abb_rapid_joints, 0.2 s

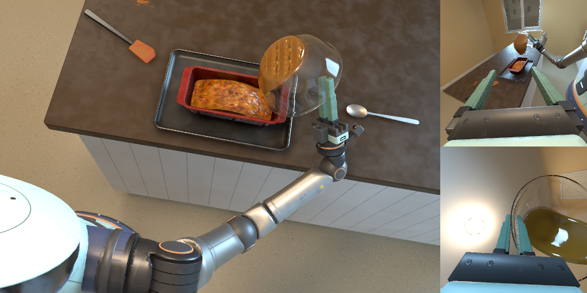R joints 26 22 42 68 -45 72 13, 506 -487 1177, 58 34 74, 50 57 -65, 11. L joints 17 45 31 133 -67 78 -17, 348 201 1234, 44 -88 -16, -90 -44 -3, 80. Torso joints 376. Camera -8 -280 1995, 37 0 -93, 16 -99 6
T_ROB_R: MoveAbsJ [25.8,22.5,41.8,68.3,-45.2,72.5,12.6], vmax, fine, tool0;
T_ROB_R: g_MoveTo 10.5;
T_ROB_L: MoveAbsJ [17.5,44.9,31.0,132.5,-66.8,78.3,-16.6], vmax, fine, tool0;
T_ROB_L: g_MoveTo 80.0;
Set_torso [376.4];

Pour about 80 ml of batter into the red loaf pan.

T_ROB_R: MoveAbsJ [25.9,20.8,42.6,68.0,-43.3,71.5,12.9], vmax, fine, tool0;
T_ROB_R: g_MoveTo 0.0;
T_ROB_L: MoveAbsJ [17.1,44.6,31.4,132.6,-66.6,78.5,-16.8], vmax, fine, tool0;
Set_torso [377.6];
